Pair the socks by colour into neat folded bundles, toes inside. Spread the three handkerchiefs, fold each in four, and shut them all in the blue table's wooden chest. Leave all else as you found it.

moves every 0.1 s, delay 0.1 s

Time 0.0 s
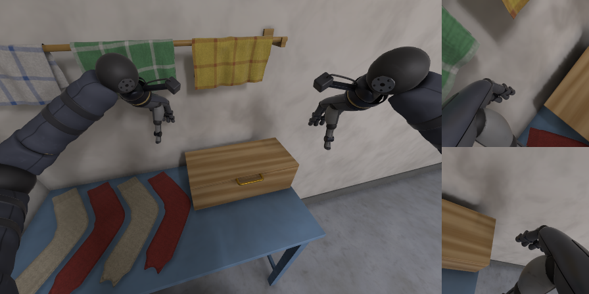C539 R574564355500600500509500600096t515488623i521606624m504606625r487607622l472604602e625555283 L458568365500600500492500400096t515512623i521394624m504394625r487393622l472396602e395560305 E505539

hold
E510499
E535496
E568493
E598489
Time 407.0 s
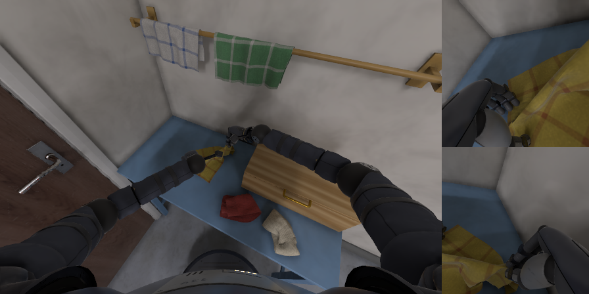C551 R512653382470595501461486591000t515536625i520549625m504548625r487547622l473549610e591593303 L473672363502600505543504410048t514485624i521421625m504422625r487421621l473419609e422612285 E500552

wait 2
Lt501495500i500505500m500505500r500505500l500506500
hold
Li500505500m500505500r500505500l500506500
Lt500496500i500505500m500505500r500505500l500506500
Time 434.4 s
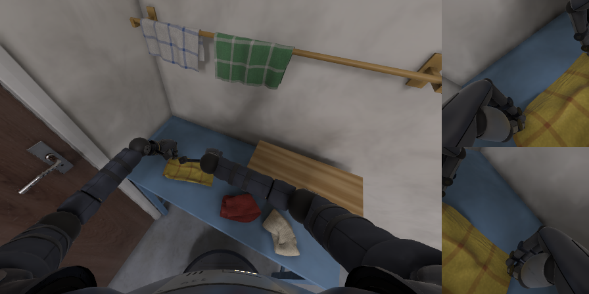C551 R490666359496600504506496600000t514543624i522552626m504550625r488551622l473553609e561611293 L446665370506600501458503409000t515461625i522453625m504451626r487453622l472451609e403608275 E500552

R497500507497499498500t500483500i501514501m500514500r500515501l499513500 L500500501499502498500
R496501507497499497500i500512499m500512499r500511500l500511500 L500501501499502498500
R496500506497499498500t500493500r500506500l501507500 L500501501499503498500
R498500504i499502499m500503500 L500501501499503498500
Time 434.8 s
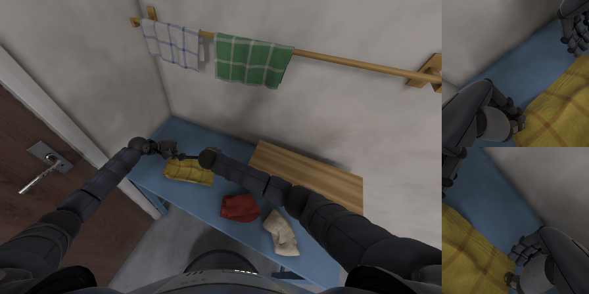C551 R488666362499600499505501600024t514527624i522566626m504565625r488566622l472567609e557609296 L446665371509600499456503410000t515461625i522453625m504451626r487453622l472451609e403607276 E500552

R499502502r500501500 L500500500499502498500
R500504501500500499500 L501500500499502498500
R500506500t501501501 L500500501499502498500
R500508500500500500500i500499500 L500501501499502498500
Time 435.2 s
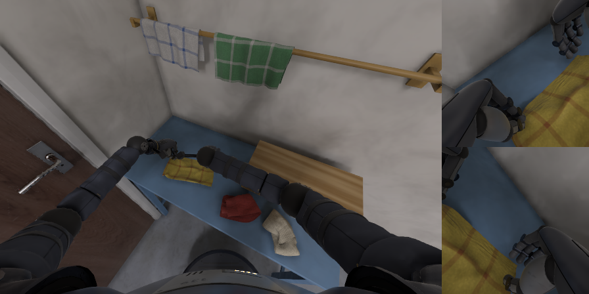C551 R488667363500600498505502600026t514525624i521567625m504567625r488567622l473569609e555609296 L446666371512599497453503412000t515461625i522453625m504451626r487453622l472451609e404607277 E500552

R500509500 L500501501499502498500
R500507500 L500501500499502498500
R500506499 L500500500499502498500
R500504499
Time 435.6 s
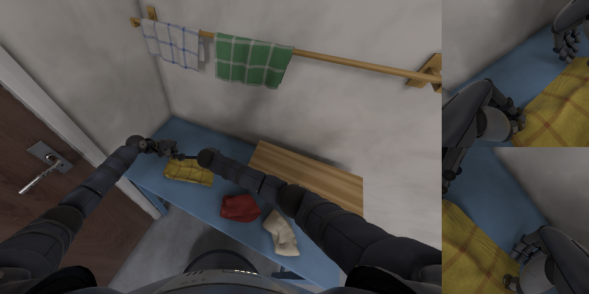C551 R488671363500600498505502600025t515527625i521567625m504567625r488567622l473569609e554609295 L446666371515599495450503414000t515461625i522453625m504451626r487453622l472451609e404607278 E500552

hold
L500500500
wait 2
R500502500
R500504499
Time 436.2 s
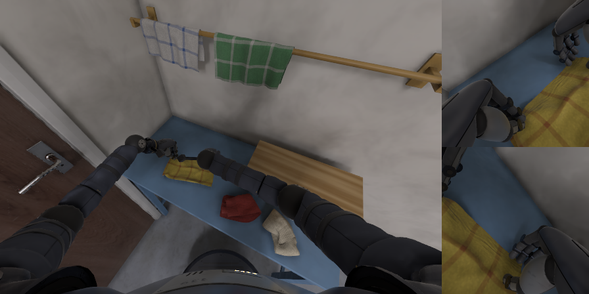C551 R488672363500600498505502600025t515527625i521567625m504567625r488567622l473569609e554610295 L446666371516599495449503414000t515461625i522453625m504451626r487453622l472451609e404607279 E500552

hold
hold
R500500500
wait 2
R500501500
R500502500
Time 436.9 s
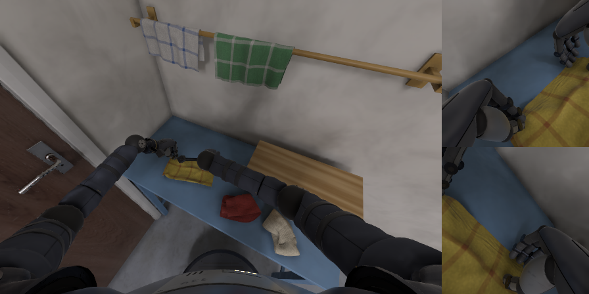C551 R488673363500600498505502600025t515527625i521567625m504567625r488567622l473569609e554610295 L446666371516599495449503414000t515461625i522453625m504451626r487453622l472451609e404607279 E500552

R500502500
R500502500
hold
R500503500
hold
Ri499501500
Rt500501499
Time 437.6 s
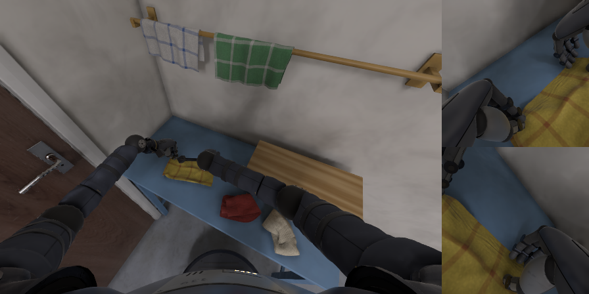C551 R487673363500600498505502600025t515527624i520566625m504566625r488567622l473569609e553610295 L446666371516599495449503414000t515461625i522453625m504451626r487453622l472451609e404607279 E500552

hold
Rt500505499i500497500m500496500r500496500l500496500
R501503499t500504500r500495500l500495500
Ri501496500m500496500r500495500l500495500
R501504499t500503500i500496500m500496500r500495500l500494500
Rt500503500i500496500m500496500r500495500l500494500
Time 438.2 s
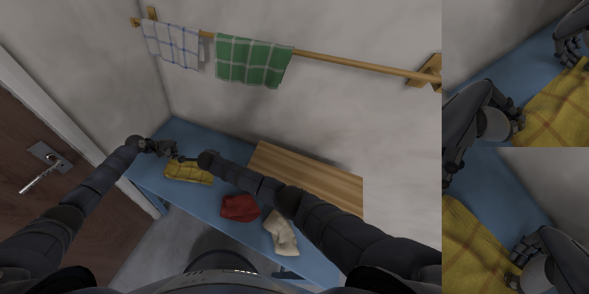C551 R487673363500600499505501600017t515530624i521563625m504562625r488562622l473564609e553610295 L446666371516599495449503414000t515461625i522453625m504451626r487453622l472451609e404607279 E500552

R501504499i500496500m500496500r500495500l500494500
Rt500503500i500496500m500496500r500495500l500494500
Rt500504500i500496500m500496500r500495500l500494500
Ri500496500m500496500r500495500l500494500
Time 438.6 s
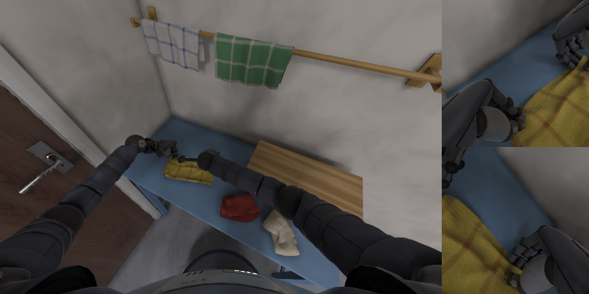C551 R487673363499600499505501600010t515533624i521558625m504557625r488556622l472556610e553610295 L446666371516599495449503414000t515461625i522453625m504451626r487453622l472451609e404607279 E500552

Rt500505500i500496500m500496500r500494500l500494500
Rt500505500i500496500m500495500r500494500
Rt500506500i500496500m500495500
Rt500507500i500495500m500495500
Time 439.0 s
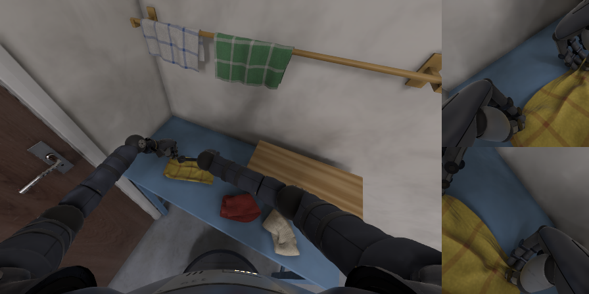C551 R487673363499600498505502600002t515535625i521553625m504552625r487549622l472550610e553610295 L446666371516599495449504414000t515461625i522453625m504451626r487453622l472451609e404607279 E500552

R501504500t500502500i500495500m500494500
Rt500501499i500494499
Rt501511497m500497498
R501504499t501518495i499494498m501497498
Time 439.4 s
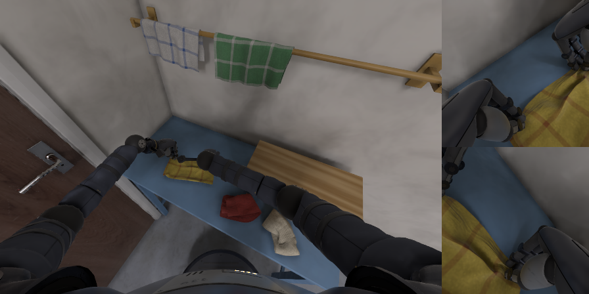C551 R487673363499600498505502600000t515534626i521550626m504549626r488547622l472549610e553610295 L446666371516599495449503414000t515461625i522453625m504451626r487453622l472451609e404607279 E500552

Rt502523493i499493497m501496497
hold
hold
hold
